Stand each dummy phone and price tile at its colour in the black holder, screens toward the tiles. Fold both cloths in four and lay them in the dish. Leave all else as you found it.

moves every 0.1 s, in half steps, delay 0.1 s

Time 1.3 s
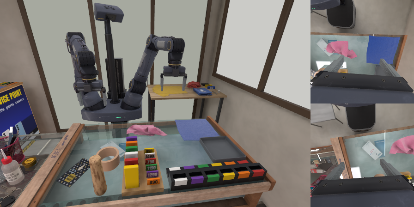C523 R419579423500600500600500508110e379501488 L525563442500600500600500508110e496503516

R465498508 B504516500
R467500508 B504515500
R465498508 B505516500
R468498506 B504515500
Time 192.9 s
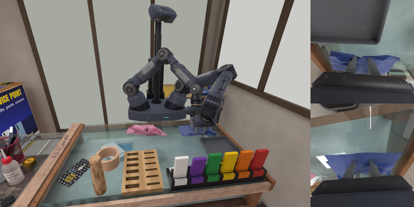C523 R563620435503594465600500507042e515523502 L564620423497594534400500493032e606542466

L498504502500500498497
L498504502
L498504502500500500497
R496504503500500500497
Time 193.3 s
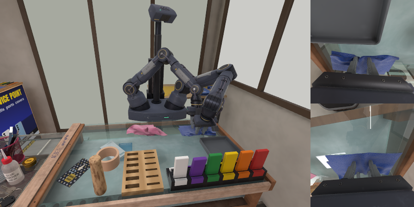C523 R563620435503594465600500507040e515523502 L565620423497594534400500493026e606542466

L500502502500500500497
hold
R496506503502500500508 L498504502500500498497
R496504503502500500497 L498504502
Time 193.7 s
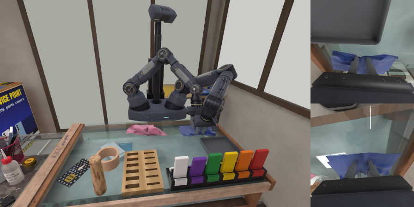C523 R563620435503594465600500507036e515523503 L565620423497594534400499493021e607542466

L498504502500500498497
hold
R498504502500500502496 L500504502500498500497
hold
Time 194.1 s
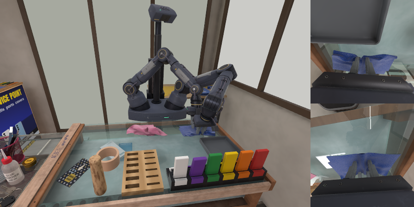C523 R563620435503594466600500508032e515523502 L564620423497594534400500492016e607542466

R498506502500500500497 L500502502500500500497
L498504502
R496504503500500500497 L498504502500500498497
hold
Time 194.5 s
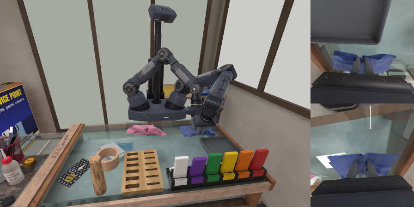C523 R563620435503594465600500508026e515523502 L564620423497594534400499492011e607542466

R496504501500500500497 L500504502500500498497
hold
R496504503502500500497
hold
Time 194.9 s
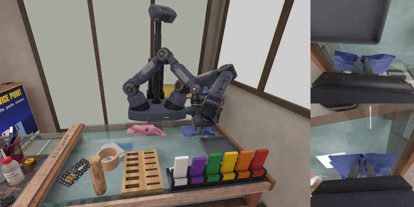C523 R563620435503594465600500508020e515523502 L565620423497594534400500492010e606542466

R498504502500500500497
L498502502500500500496
R496506503500500500497 L498504502500500500508
L498504502500500500497
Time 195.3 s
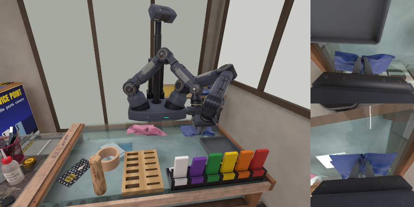C523 R563620435503594465600500508015e515523502 L565620423497594534400500492008e606542466

R496504503500500502497
L498504502500500498497
R498504502500500500497
hold
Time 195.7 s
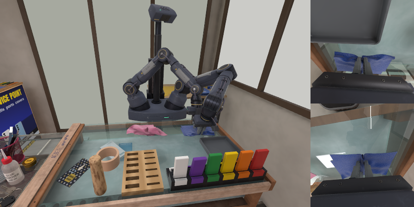C523 R563620435502594465600500508010e515523502 L565620423497594534400500492007e606542466

L500504502500500500500
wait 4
R496506503
hold
R496504503
hold
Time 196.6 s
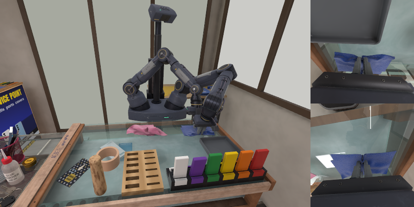C523 R563620435503594465600500508010e515523503 L565620423497594534400500492008e606542466

hold
hold
hold
R496504503502500500497
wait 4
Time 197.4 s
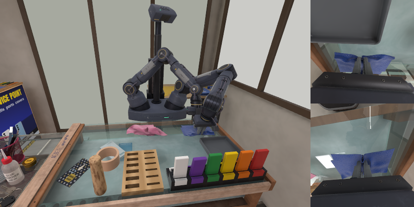C523 R563620435503594466600499508008e515522502 L565620423497594534400500492008e606542466

hold
R498494502 L498494500
R498484502 L498482502
R498470500 L498468502
R496458503500500500497 L496458503
R498450502 L496452501
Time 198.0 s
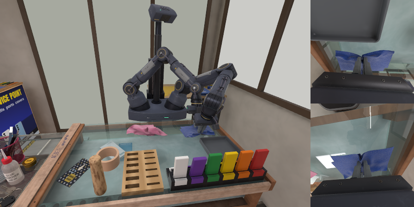C523 R563617435503594466600500508007e514521502 L565617423497594534400500492007e606540467

R498448500 L498448500500500500497
R498446498 L500444498500500500505
R499444496 L499444496
R499444496 L499444496500500500505
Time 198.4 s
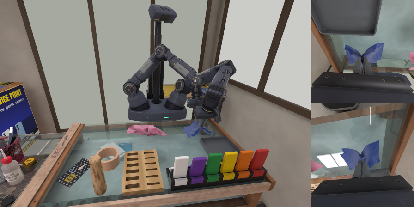C523 R563606434503594466600500508003e510517503 L565606423497594534400500492005e605536469

R497448494500500500497 L497448494
R497454494 L497452494
R499456494 L499456492
R499468494500502500505 L499468494
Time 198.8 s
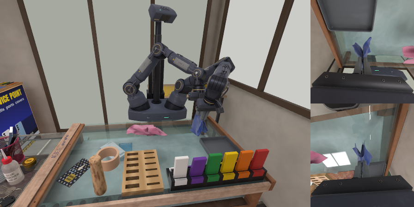C523 R563594433503594466600500508003e506514503 L565594421497594534400500492004e602532470

R499476494 L499476494
R498486498 L499486496
hold
hold
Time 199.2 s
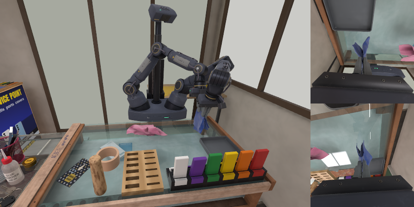C523 R563590431503594466600500507003e505514502 L565590420497594534400499492004e601531470

hold
hold
hold
hold
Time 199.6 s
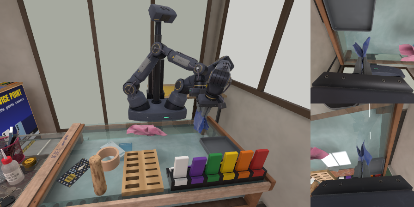C523 R563590431503594466600500507003e505514502 L565590420497594534400500492004e601531470

hold
R498498498500490502500 L500498500500490500500
R499496496499480504500 L503496495500480502500
R500492490499474504500 L508494490499476504500
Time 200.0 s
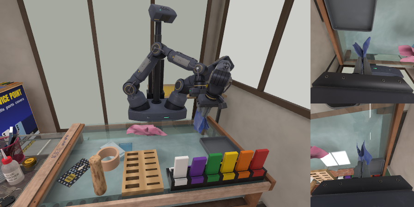C523 R563590431503594466599501512003e505514502 L565590419495594534401499488004e601531470

R502492487499474506500 L512492490497474507500
R503492485499474506500 L512490490497472507500
R503492485497474507500 L512490488497474507500
R501492486497474507500 L512492488497474507500e516508507
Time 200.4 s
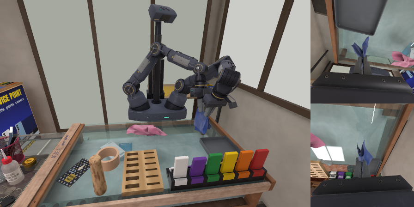C523 R564589428506594466595505530003e504513498 L568588417484594531405494469004e603531472

R501494484497474507500 L512494488497474507500
R503494483495472507500 L514494487495474507500
R501494484495474507500 L514494487495474507500
R503494483495474507500 L512494488495474507500
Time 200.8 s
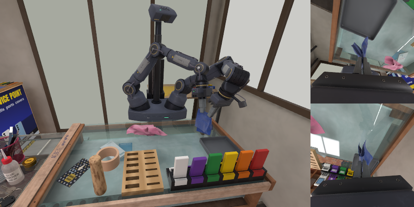C523 R565588424507593465587511548003e503514495 L571587414474593525413489452004e606532474

R503496481495474507500 L512496488495474507500
R503498481495474507500 L512496486493472507500
R503496481493474507500 L512496488493474507500
R503496481493474507500 L512496488493474507500
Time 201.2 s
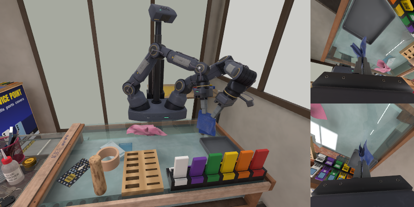C523 R566587420509593463576517563003e502514491 L574587410465592515425482437004e609531478

R505496481493474507500 L514496487493474507500
R504498477493474507500 L514498485493474505500
R504498477491474506500 L514498485491474506500
R504498477491474506500 L512496486491474506500
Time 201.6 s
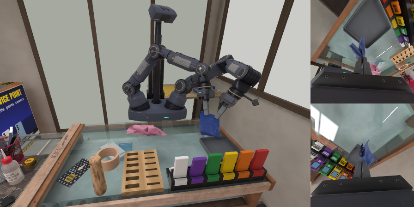C523 R568587415512591461561525575003e502515488 L577587407459591504439475425004e611531482

R506496479491474506500 L512496488491474506500
R506496479491476506500 L512498486491474506500
R506498477491476506500 L512498486489476506500
R506498477489474504500 L511496484489474504500
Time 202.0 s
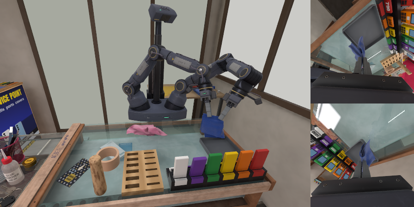C523 R569587410515589457545532583003e502516484 L580586404455589490455468417004e613529487

R506498475489474504500 L511496484489474504500
R505498473489474504500 L509496484489474504500
R508498474489476504500 L511498484489476504505
R505498473488476502500 L511498484488476502500
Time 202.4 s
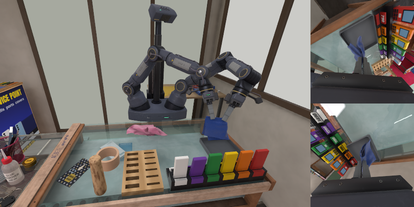C523 R571587404521586454528540587003e501517481 L583586400456586474472459413004e614527493

R505498473488476502500 L509500484488476502500
R505500473486476502500 L507500482486476502500
R507500470486476500500 L509498480486474502500
R507500470486476500500 L508498478486476500500
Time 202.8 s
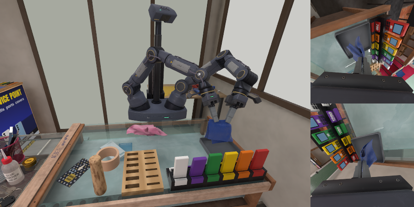C523 R573587397528582450511549587003e499519477 L585586396460582459489451414004e613524497

R507500468486476500500 L508500478486476500500
R507500468486476499500 L508502478486476499500
R507500468486476499500 L508500478486476499500
R504500475487480498500 L505498483487482498500
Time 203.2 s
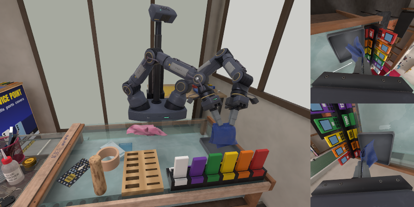C523 R575587390537577448497557582003e497520472 L587587391468577445504443418004e612522499

R503500481492486499500 L504498489492486499500
R501498492 L501498496
R498498498498498500500
hold
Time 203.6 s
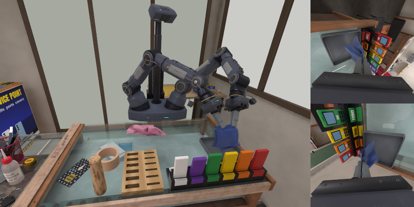C523 R576587387541574447490561578003e495522467 L588587388473574439510439422004e610520499

L498498502
hold
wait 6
R496500491 L496502491
R496504478 L496504478
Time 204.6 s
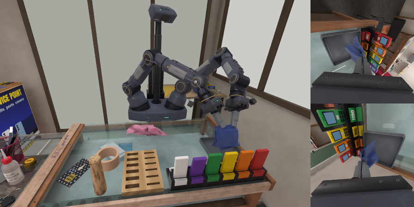C523 R576588387541574447490561578003e495522468 L588587388473574439510439422004e610520499

R498510466 L498510468
R501512461 L503510461
R503514459 L504514457
R503516459 L505516459498498498500
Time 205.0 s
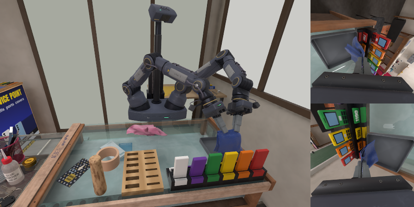C523 R576590379541574447490561578003e496527463 L588590381473574439510439421004e611524493

R501518461 L504518463
R502518467 L503516469
R500518480 L500516480500500500500
R500518490 L500518490
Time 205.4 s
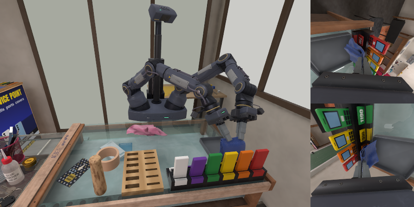C523 R577594371541574447490561578003e498535457 L589594373474574438510438422004e612529485

R498516500 L498516502
R496516511 L498516511
R493516519 L495516519
R493516528 L494518525
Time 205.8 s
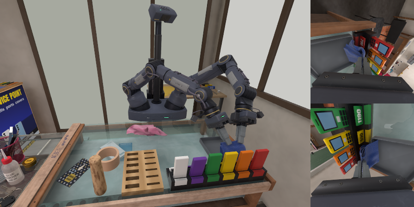C523 R577598371541574447490561578003e498536456 L589598373474574438510438422004e612531484

R493518532e505484519 L495518531
R494520534e508484521 L494520536
R492524536 L494522538
R492524536 L492522536
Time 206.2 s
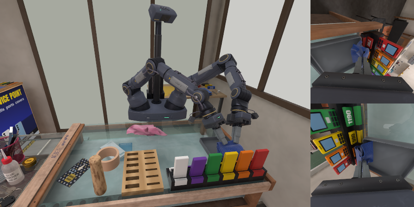C523 R577603378541574447490562578003e499533460 L589602379474574438510438422004e613530487

R491524538 L492524536
R493524538 L493524538
R492522536 L494524538
R492522534 L494522536
